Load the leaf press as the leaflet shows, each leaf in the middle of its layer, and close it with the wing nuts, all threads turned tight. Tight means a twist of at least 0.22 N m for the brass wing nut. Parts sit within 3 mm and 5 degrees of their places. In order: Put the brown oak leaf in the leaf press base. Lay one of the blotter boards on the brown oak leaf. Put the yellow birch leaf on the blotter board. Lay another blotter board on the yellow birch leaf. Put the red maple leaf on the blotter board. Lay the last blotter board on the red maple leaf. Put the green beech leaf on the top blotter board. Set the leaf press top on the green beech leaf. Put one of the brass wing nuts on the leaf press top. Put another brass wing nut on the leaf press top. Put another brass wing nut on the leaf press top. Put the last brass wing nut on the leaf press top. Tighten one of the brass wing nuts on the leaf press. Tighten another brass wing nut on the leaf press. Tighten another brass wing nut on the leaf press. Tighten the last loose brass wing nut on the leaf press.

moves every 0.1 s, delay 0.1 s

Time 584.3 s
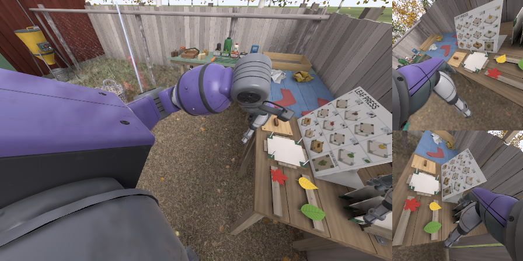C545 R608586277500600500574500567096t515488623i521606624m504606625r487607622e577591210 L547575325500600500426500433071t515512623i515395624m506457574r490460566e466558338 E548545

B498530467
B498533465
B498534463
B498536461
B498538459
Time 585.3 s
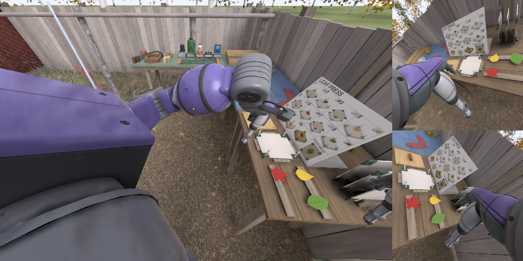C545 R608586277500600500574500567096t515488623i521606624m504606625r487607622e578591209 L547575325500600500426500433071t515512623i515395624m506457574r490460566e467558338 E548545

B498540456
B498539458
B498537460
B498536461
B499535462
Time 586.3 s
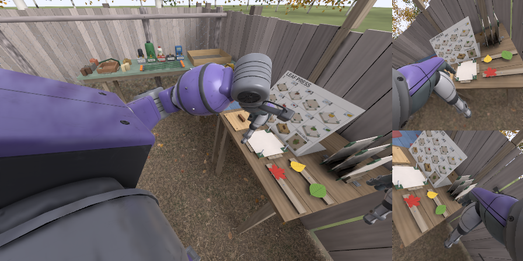C545 R608586277500600500574500567096t515488623i521606624m504606625r487607622e578591209 L547575325500600500426500433071t515512623i515395624m506457574r490460566e466558338 E548545

B498522476
B499520479
B499517483
B499513487
B499509490
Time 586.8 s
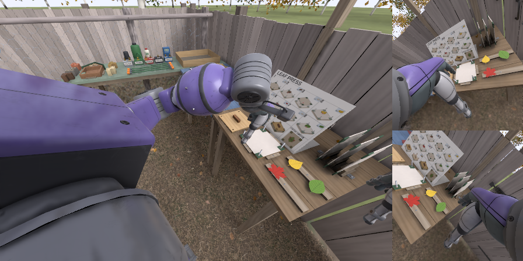C545 R608586277500600500574500567096t515488623i521606624m504606625r487607622e578591209 L547575325500600500426500433071t515512623i515395624m506457574r490460566e467558338 E548545

B499506493
B500503496
B500502498
B501504498
B501507496
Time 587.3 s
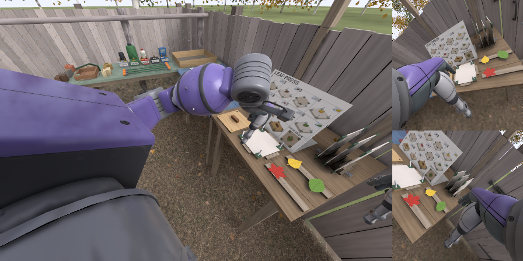C545 R608586277500600500574500567096t515488623i521606624m504606625r487607622e578591209 L547575325500600500426500433071t515512623i515395624m506457574r490460566e466558338 E548545

B502511494
B502515491
B503518489
B504521488
B504524486
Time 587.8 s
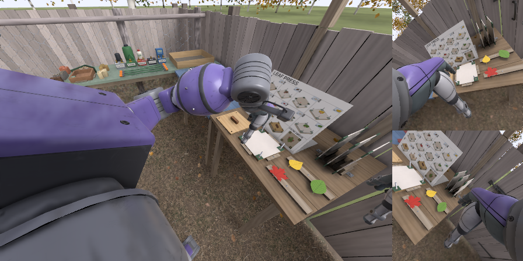C545 R608586277500600500574500567096t515488623i521606624m504606625r487607622e578591210 L547575325500600500426500433071t515512623i515395624m506457574r490460566e466558338 E548545

B505527484
B505529483
B506531482
B506533480
B506535479
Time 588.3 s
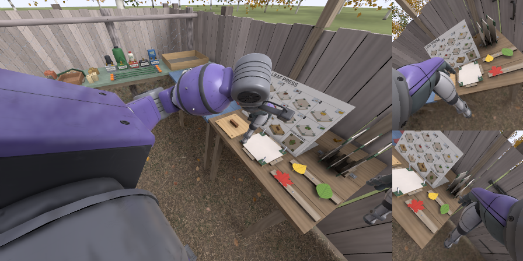C545 R608586277500600500574500567096t515488623i521606624m504606625r487607622e578591210 L547575325500600500426500433071t515512623i515395624m506457574r490460566e466558338 E548545

B507537478
B507538478
B507539477
B507539477
B507539477
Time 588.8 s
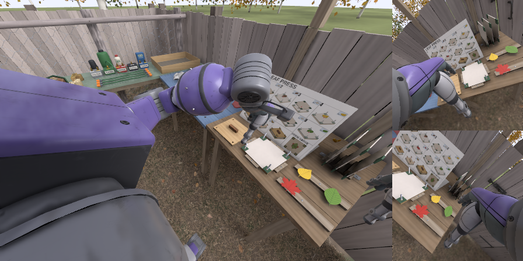C545 R608586277500600500574500567096t515488623i521606624m504606625r487607622e578591209 L547575325500600500426500433071t515512623i515395624m506457574r490460566e466558338 E548545

B507539477
B507538478
B507537478
B507537478
B507536478
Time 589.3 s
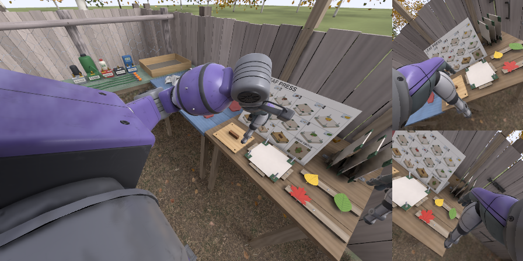C545 R608586277500600500574500567096t515488623i521606624m504606625r487607622e577591210 L547575325500600500426500433071t515512623i515395624m506457574r490460566e466558340 E548545

B506534480
B506532481
B505529483
B505527484
B504525486
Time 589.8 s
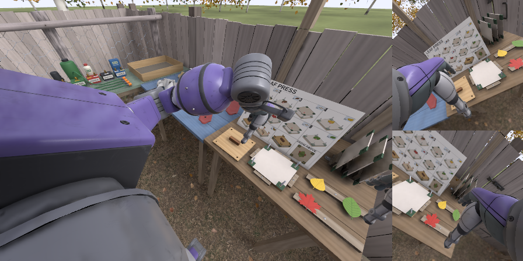C545 R608586277500600500574500567096t515488623i521606624m504606625r487607622e578591209 L547575325500600500426500433071t515512623i515395624m506457574r490460566e467558338 E548545

B504522487
B503518489
B503515491
B502512493
B501508495
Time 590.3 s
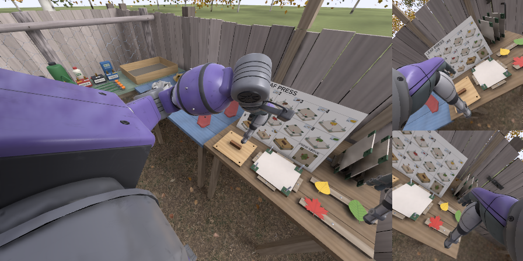C545 R608586277500600500574500567096t515488623i521606624m504606625r487607622e578591209 L547575325500600500426500433071t515512623i515395624m506457574r490460566e467558338 E548545

B501504497
B500502499
B499503498
B499506494
B498510490
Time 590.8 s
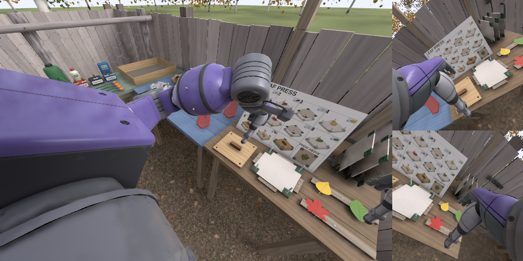C545 R608586277500600500574500567096t515488623i521606624m504606625r487607622e577591210 L547575325500600500426500433071t515512623i515395624m506457574r490460566e466558338 E548545

B497514486
B496518483
B496521480
B495523477
B495526473
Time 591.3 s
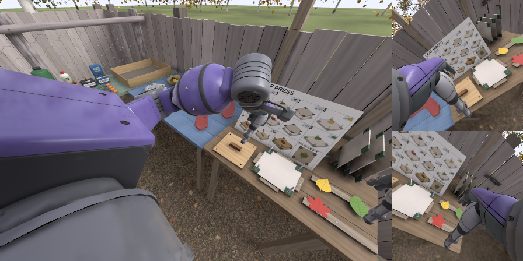C545 R608586277500600500574500567096t515488623i521606624m504606625r487607622e578591210 L547575325500600500426500433071t515512623i515395624m506457574r490460566e466558338 E548545

B494529471
B494532469
B493534467
B493536465
B493537464
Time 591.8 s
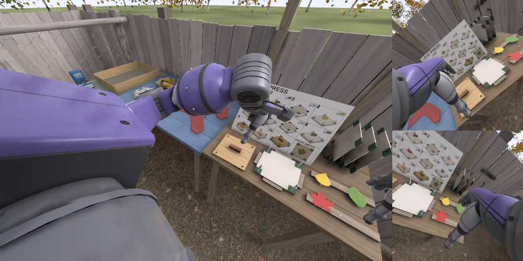C545 R608586277500600500574500567096t515488623i521606624m504606625r487607622e578591210 L547575325500600500426500433071t515512623i515395624m506457574r490460566e466558338 E548545

B493538462
B493538462
B493539461
B493539461
B492540461
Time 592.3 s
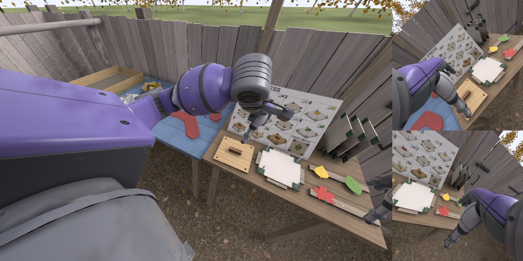C545 R608586277500600500574500567096t515488623i521606624m504606625r487607622e578591209 L547575325500600500426500433071t515512623i515395624m506457574r490460566e467558338 E548545

B492539462
B493538463
B493537463
B493534466
B494533467
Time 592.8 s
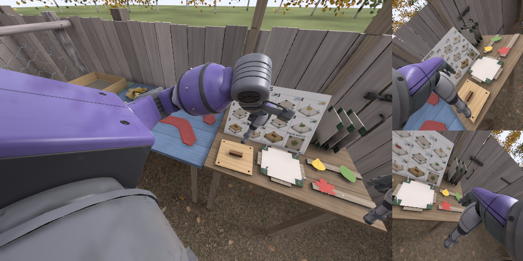C545 R608586277500600500574500567096t515488623i521606624m504606625r487607622e578591209 L547575325500600500426500433071t515512623i515395624m506457574r490460566e467558338 E548545

B494530470
B494528473
B495525475
B496522478
B496518482
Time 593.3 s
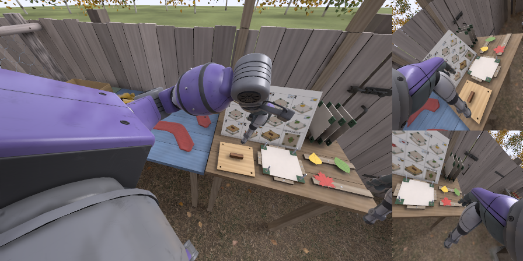C545 R608586277500600500574500567096t515488623i521606624m504606625r487607622e578591209 L547575325500600500426500433071t515512623i515395624m506457574r490460566e467558338 E548545

B497515485
B497512488
B498509491
hold
B500502497
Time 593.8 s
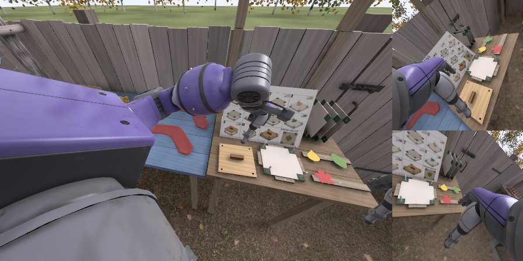C545 R608586277500600500574500567096t515488623i521606624m504606625r487607622e578591209 L547575325500600500426500433071t515512623i515395624m506457574r490460566e467558338 E548545

B499505492
B498511483
B496517474
B495524465
B495528458
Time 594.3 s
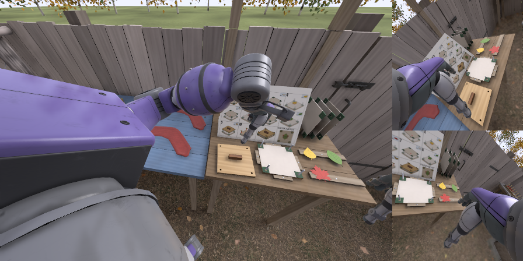C545 R608586277500600500574500567096t515488623i521606624m504606625r487607622e577591210 L547575325500600500426500433071t515512623i515395624m506457574r490460566e466558338 E548545

B495532452
B495534449
B494535446
B494536445
B494535447
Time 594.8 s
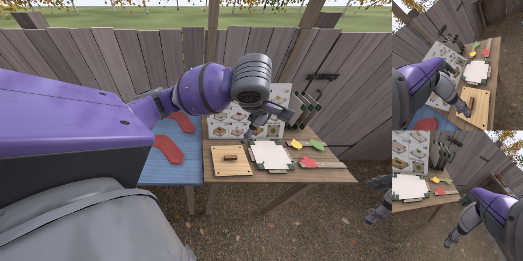C545 R608586277500600500574500567096t515488623i521606624m504606625r487607622e578591209 L547575325500600500426500433071t515512623i515395624m506457574r490460566e466558338 E548545

B495534449
B495530453
B496526460
B496521467
B497515476
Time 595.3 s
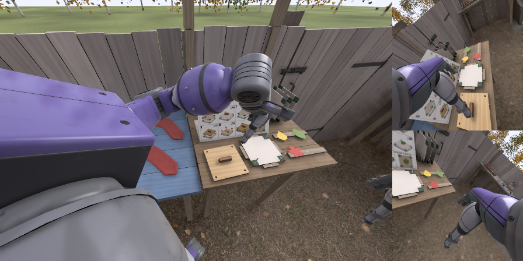C545 R608586277500600500574500567096t515488623i521606624m504606625r487607622e578591209 L547575325500600500426500433071t515512623i515395624m506457574r490460566e467558338 E548545

B498509485
hold
B500501499
B500501499
B500502497
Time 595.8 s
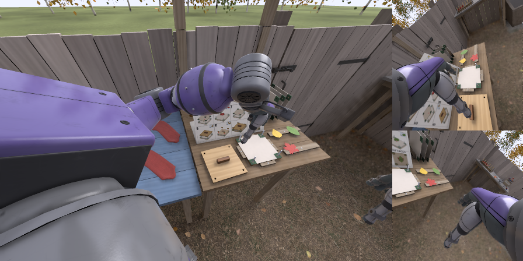C545 R608586277500600500574500567096t515488623i521606624m504606625r487607622e578591209 L547575325500600500426500433071t515512623i515395624m506457574r490460566e466558338 E548545

B499503495
B499505493
B499506492
B499506491
B498506490
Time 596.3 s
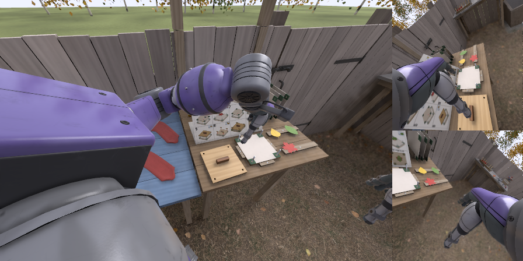C545 R608586277500600500574500567096t515488623i521606624m504606625r487607622e578591210 L547575325500600500426500433071t515512623i515395624m506457574r490460566e466558338 E548545

B498507489
B499508488
B499509487
B498510486
B498510485
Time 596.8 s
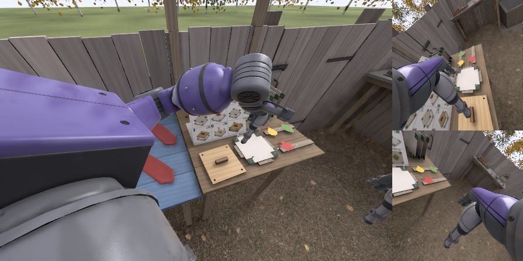C545 R608586277500600500574500567096t515488623i521606624m504606625r487607622e578591210 L547575325500600500426500433071t515512623i515395624m506457574r490460566e466558338 E548545

B498510484
B498510484
B498510484
B498510484
B498511484
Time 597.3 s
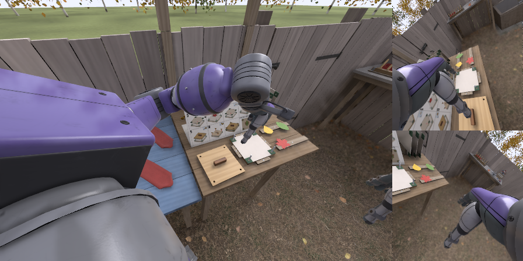C545 R608586277500600500574500567096t515488623i521606624m504606625r487607622e578591209 L547575325500600500426500433071t515512623i515395624m506457574r490460566e466558338 E548545

B498511484
B498511484
B498510484
B498510484
B498510485
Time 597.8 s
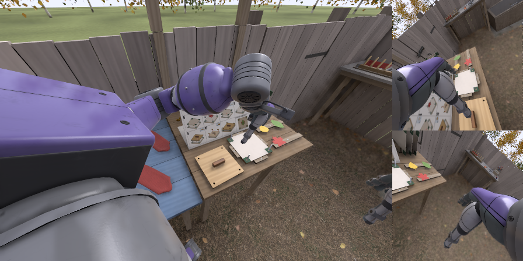C545 R608586277500600500574500567096t515488623i521606624m504606625r487607622e578591209 L547575325500600500426500433071t515512623i515395624m506457574r490460566e467558338 E548545

B498509486
B498509486
B498508487
B498508488
B499507489
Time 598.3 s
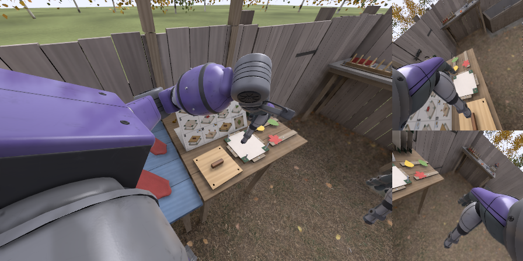C545 R608586277500600500574500567096t515488623i521606624m504606625r487607622e578591209 L547575325500600500426500433071t515512623i515395624m506457574r490460566e466558338 E548545

B499506490
B499505492
B499505493
B499504494
B499503495
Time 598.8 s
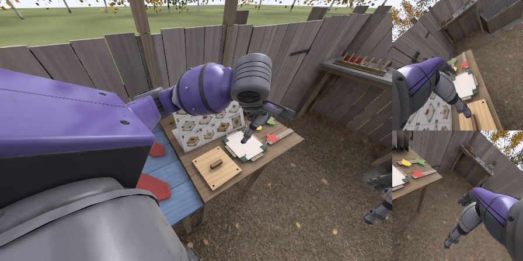C545 R608586277500600500574500567096t515488623i521606624m504606625r487607622e578591210 L547575325500600500426500433071t515512623i515395624m506457574r490460566e466558338 E548545

hold
B500501499
hold
hold
hold
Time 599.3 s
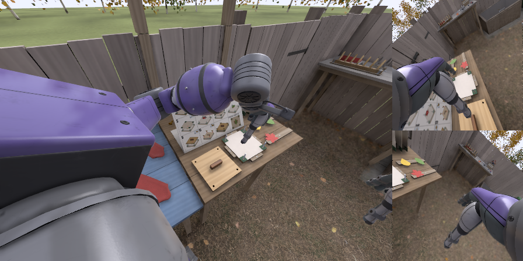C545 R608586277500600500574500567096t515488623i521606624m504606625r487607622e578591210 L547575325500600500426500433071t515512623i515395624m506457574r490460566e466558338 E548545

hold
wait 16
E492497
E468491
E435482
E405474
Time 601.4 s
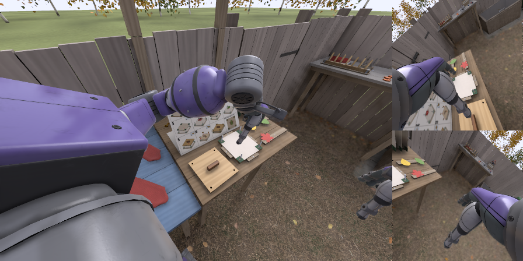C545 R606586280500600500572500570096t515488623i521606624m504606625r487607622e578591212 L544575327500600500428500430071t515512623i515395624m506457574r490460566e463559336 E546544

E390469
E395470
E419477
hold
hold
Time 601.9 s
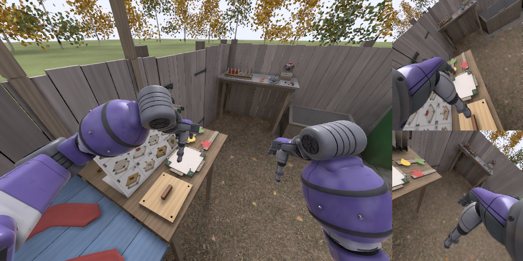C536 R565589327500600500525500597096t515488623i521606624m504606625r487607622e576594254 L487578334500600500475500403071t515512623i515395624m506457574r490460566e413562300 E515536

hold
hold
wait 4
R500499500 L500499500
hold
R500499500e501504506 L500499500e501504505
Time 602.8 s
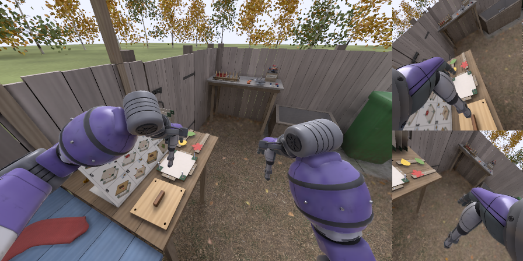C535 R560590329500600500521500598096t515488623i521606624m504606625r487607622e575594257 L482579334500600500479500402071t515512623i515395624m506457574r490460566e410562296 E512535

R500499500e501507510 Le502507508
Re501509512 Le503509510
Re506505512 L500496500e504508510
R500498500e521500511 Le505510511
Re536492511 Le506510512
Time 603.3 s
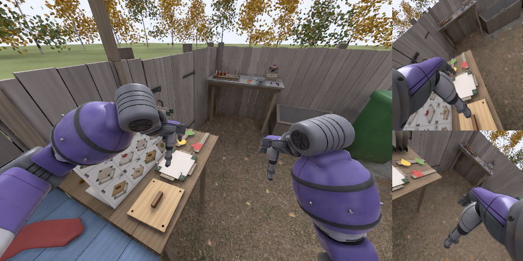C535 R559586326500600500521500598096t515488623i521606624m504606625r487607622e576593259 L482575330500600500479500402071t515512623i515395624m506457574r490460566e410562297 E512535

Re541488511 Le506511514
Re537488512 Le507512515
R500499500e532489512 Le509513516
Re527490512 Le506508515
R500499500e523490512 Le501500514
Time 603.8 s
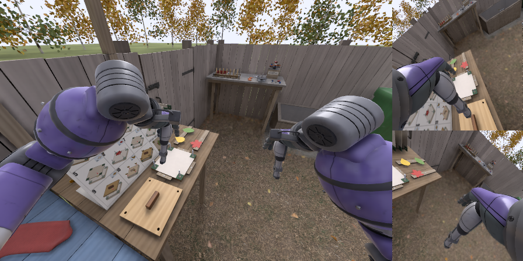C535 R558575320500600500521500598096t515488623i521606624m504606625r487607622e593577259 L480564324500600500479500402071t515512623i515395624m506457574r490460566e412557298 E512535

Re520491511 Le498496512
Re516492510 Le498495510
Re513493508 Le498496508
Re512493507 Le497496506
R500500500e510494506 L500500500e498497505
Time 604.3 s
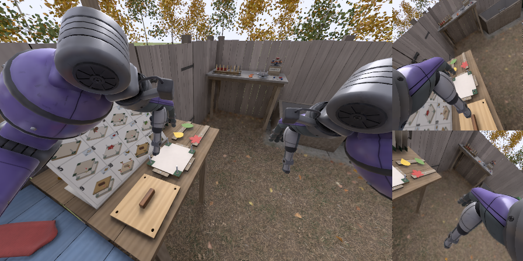C535 R557563316500600500521500598096t515488623i521606624m504606625r487607622e602561260 L480552320500600500479500402071t515512623i515395624m506457574r490460566e411545299 E512535

Re508496505 Le499498504
Re506497505 Le499499503
Re505498505 Le500500503
Re504499505 Le500500502
Re504499504 Le500501502
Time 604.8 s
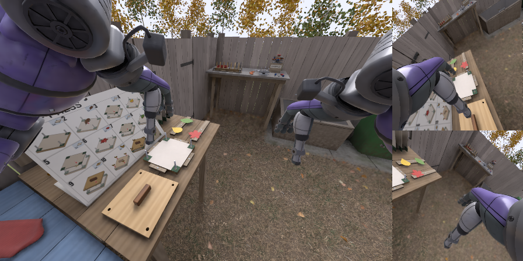C535 R556551313500600500521500598096t515488623i521606624m504606625r487607622e605547260 L479540317500600500479500402071t515512623i515395624m506457574r490460566e410532298 E512535

Re503499504 L500500500e501501501
Re502500504 Le501502501
R500501500e502500503 Le501502501
Re502501503 Le501503501
Re501502504 L500501500e502504501
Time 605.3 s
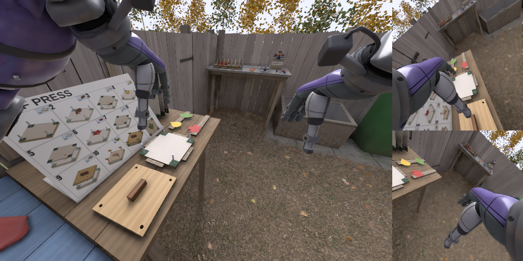C535 R556540311500600500521500598096t515488623i521606624m504606625r487607622e606536260 L478529315500600500479500402071t515512623i515395624m506457574r490460566e410521297 E512535

Re500502503 Le503503500
Re500501502 Le501502500
R500500500e500500501 Le500501499
Re501501501 Le501502500
hold
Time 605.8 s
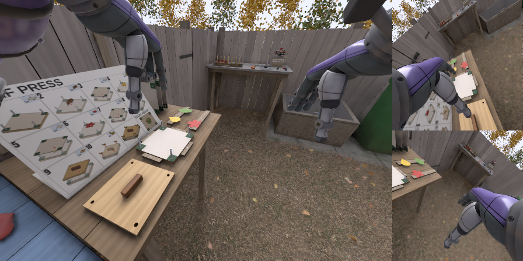C535 R556532309500600500521500598096t515488623i521606624m504606625r487607622e606528260 L478521313500600500479500402071t515512623i515395624m506457574r490460566e410515295 E512535

Re500500501 Le500501500
R500501500
L500502500
hold
hold
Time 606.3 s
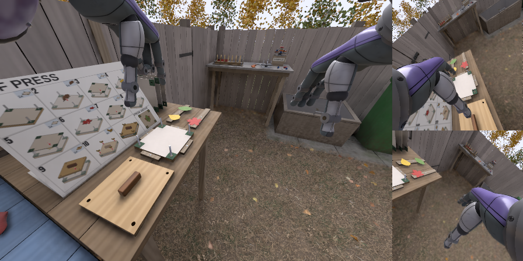C535 R555529308500600500521500598096t515488623i521606624m504606625r487607622e606525259 L478518312500600500479500402071t515512623i515395624m506457574r490460566e410512294 E512535

hold
hold
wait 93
L488504496499500499500t500497501i500509502e486503491
L476510491498499499500t500491502i500514502e473506482
L465514488497498498500t500489501i500516497
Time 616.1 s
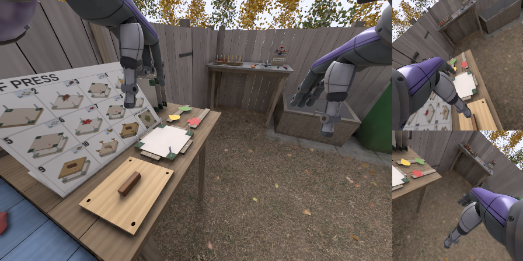C535 R555529308500600500521500598096t515488623i521606624m504606625r487607622e606525259 L476519311500600500479500402069t515512623i515397624m506457574r490460566e408512293 E512535

L460516485496498498500t500488500i500512492
L456518484495498498500t500491497i500505494
L453519483494498498500t500491492i500503493
L452519482494498497500
L453519482495498497500t500497494
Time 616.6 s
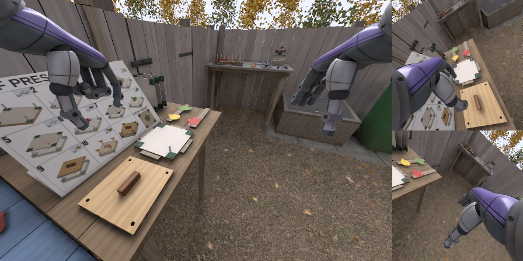C535 R555528308500600500521500598096t515488623i521606624m504606625r487607622e606525259 L457526304504600493482494402044t515495623i515415619m506457574r490460566e387521275 E512535

L453519482495498498500t500498499i500502500
L452520482495498498500t498498497i500499500
L452520482495498498500t500499497i500499500
L452519483495498498500t500500498e494509433
L452519483495498497500e500512441
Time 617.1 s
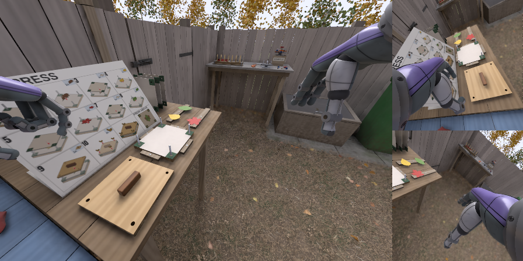C535 R555528308500600500521500598096t515488623i521606624m504606625r487607622e606525259 L429538293510598484485485402037t515489614i515417615m506457574r490460566e373528237 E512535

L451520482495498497500
L452520482495498498500
L453519483495498499500
L453519487496497499500e507509474
L454518493497497500500
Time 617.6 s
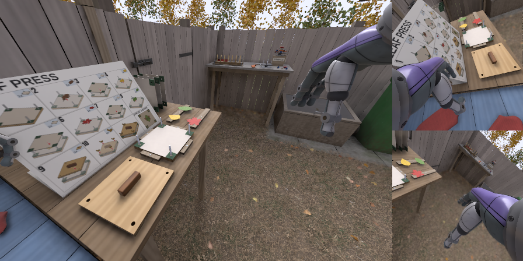C535 R555529308500600500521500598096t515488623i521606624m504606625r487607622e606525259 L404548283516596475488477403038t515490614i515417615m506457574r490460566e375533210 E512535

L455516501499496501500
L457514509501494502500
L459512518503493504500e498500506
L460510526504492505500e495500516
L461509533505492506500e494499520
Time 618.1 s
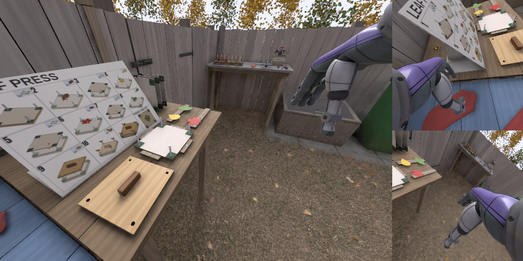C535 R555528308500600500521500598096t515488623i521606624m504606625r487607622e606525259 L380556285517596476497476403038t515490614i515417615m506457574r490460566e376534206 E512535

L462509536506491507500e495498520
L464509534506491507500e496499519
L467507533506492506500
L472505529506493506500
L477504524505495505500
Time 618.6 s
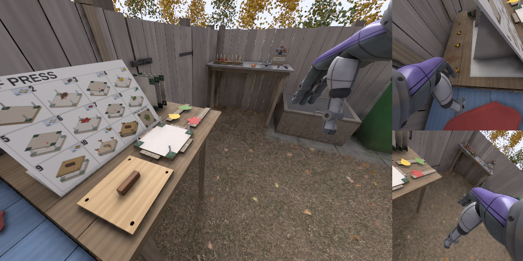C535 R555528308500600500521500598096t515488623i521606624m504606625r487607622e605524259 L360561302510599487514485402038t515490614i515417615m506457574r490460566e374533217 E512535

L488502514503497503500
hold
hold
hold
L500500500
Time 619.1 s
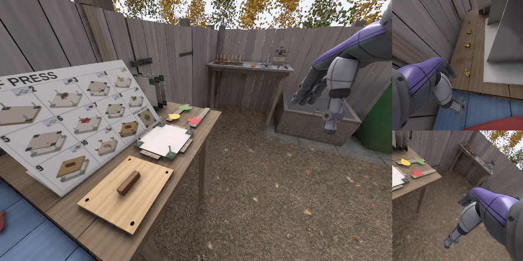C535 R555528308500600500521500598096t515488623i521606624m504606625r487607622e605524259 L354562309506599491519490402038t515490614i515417615m506457574r490460566e373532221 E512535

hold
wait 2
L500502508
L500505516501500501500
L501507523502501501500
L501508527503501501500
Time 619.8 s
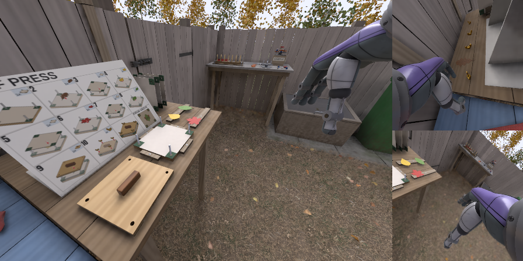C535 R555528308500600500521500598096t515488623i521606624m504606625r487607622e605524259 L354563313505600493519492402038t515490614i515417615m506457574r490460566e373532223 E512535

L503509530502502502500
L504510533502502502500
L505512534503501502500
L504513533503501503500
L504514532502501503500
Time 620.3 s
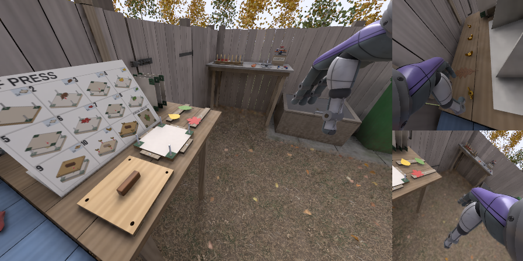C535 R555528308500600500521500598096t515488623i521606624m504606625r487607622e605524259 L355569330502600497517496401038t515490614i515417615m506457574r490460566e373531235 E512535

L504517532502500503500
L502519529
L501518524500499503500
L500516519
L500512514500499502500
